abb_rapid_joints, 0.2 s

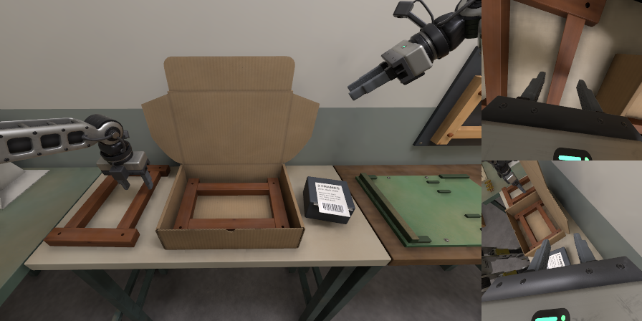R joints 94 45 -64 54 -67 90 -54, 590 -273 1205, 26 66 -71, 93 -36 0, 46. L joints 95 46 -113 76 -86 65 30, 551 317 930, 14 0 -99, 2 -100 0, 62. Torso joints 460. Base. Head 0 37. Camera 127 0 1347, 80 0 -60, 0 -100 0
T_ROB_R: MoveAbsJ [94.0,45.0,-64.2,54.0,-66.7,89.7,-53.7], vmax, fine, tool0;
T_ROB_R: g_MoveTo 46.0;
T_ROB_L: MoveAbsJ [94.6,46.4,-112.9,75.6,-86.0,64.9,30.1], vmax, fine, tool0;
T_ROB_L: g_MoveTo 61.8;
Set_torso [460.3];
Set_base [0.0,0.0,0.0];
Set_head [0.0,37.2];

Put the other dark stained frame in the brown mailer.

T_ROB_R: MoveAbsJ [94.0,44.9,-64.2,54.0,-66.7,89.8,-53.7], vmax, fine, tool0;
T_ROB_L: MoveAbsJ [93.9,46.2,-113.0,75.3,-86.1,64.2,29.5], vmax, fine, tool0;
Set_base [-0.2,0.0,0.0];
